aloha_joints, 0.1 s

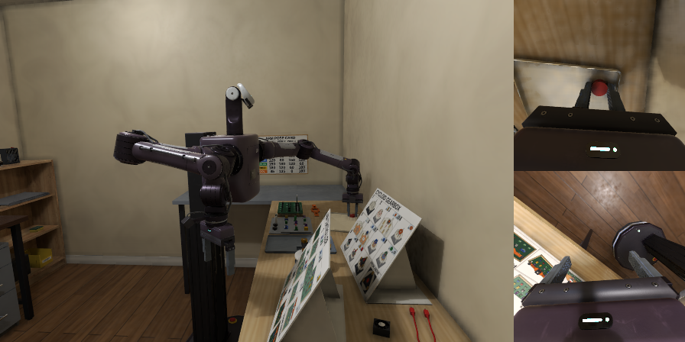R joints 71 137 -78 138 -78 8 -143, 161 -465 146, 0 0 -100, -84 55 0, 110. L joints 90 49 -123 44 -65 23 -2, 544 529 19, 0 0 -100, 100 -6 0, 29. Torso joints 691. Base. Camera 521 -1237 545, -29 95 -15, 96 29 -3
[1.570, 0.847, -2.152, 0.776, -1.136, 0.402, -0.042, 0.26, 1.231, 2.391, -1.364, 2.413, -1.363, 0.143, -2.499, 1.00, 0.691, 0.000, 0.000, 0.000]

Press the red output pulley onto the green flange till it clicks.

[1.586, 0.854, -2.152, 0.789, -1.148, 0.397, -0.043, 0.00, 1.230, 2.391, -1.365, 2.412, -1.362, 0.143, -2.500, 1.00, 0.691, 0.000, 0.000, 0.000]
